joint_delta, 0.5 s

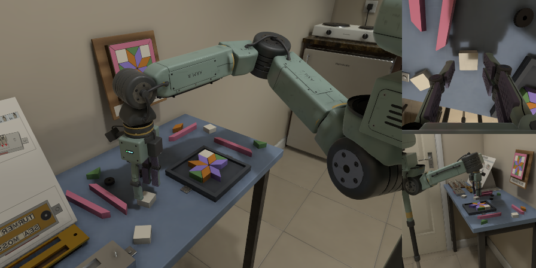R joints 18 109 -89 112 -72 85 59, 575 288 53, 0 0 -100, 56 -83 0, 47. Torso joints 549. Base. Camera 71 487 486, 71 -51 -48, -58 -82 2

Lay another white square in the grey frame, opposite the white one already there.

R498486479511478483503500 B500500500
